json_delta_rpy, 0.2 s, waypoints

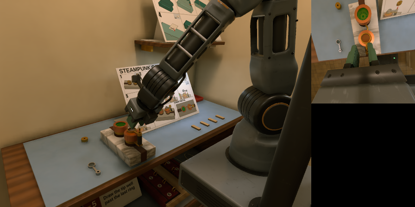R 349 230 1005, 58 0 -81, 1 -100 0, 25. Base. Camera -129 553 1291, 71 -60 -36, -64 -77 3

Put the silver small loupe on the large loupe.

{"arm": {"position": {"x": 4.5, "y": 44.3, "z": -3.5}, "rotation": {"roll": -0.6, "pitch": -3.1, "yaw": -2.0}}, "base": {"forward": 0.1, "left": 0.0, "turn_left": 0.0}}
